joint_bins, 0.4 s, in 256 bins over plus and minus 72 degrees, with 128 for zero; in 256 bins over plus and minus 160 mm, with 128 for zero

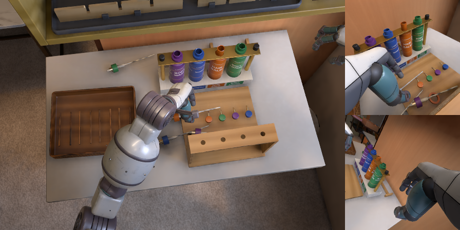R joints 114 79 -96 93 127 -40 -48, 737 -471 269, 23 20 -95, 70 64 31, 47, tips 21 24 154, 30 92 155, 5 92 155. L joints 52 15 -29 116 33 -95 39, 643 -33 146, -19 -31 -93, -97 23 12, 24, tips 22 -27 153, 22 -89 154, 9 -54 93. Torso joints 481. Base. Camera 263 77 1195, 33 -4 -94, -13 -99 0

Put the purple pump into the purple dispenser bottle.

128 128 128 128 128 128 128 102 128 128 128 128 128 128 128 128 128 117 129 127 128 124 136 130 51 128 128 128 128 128 128 128 128 128 128 128 128 128
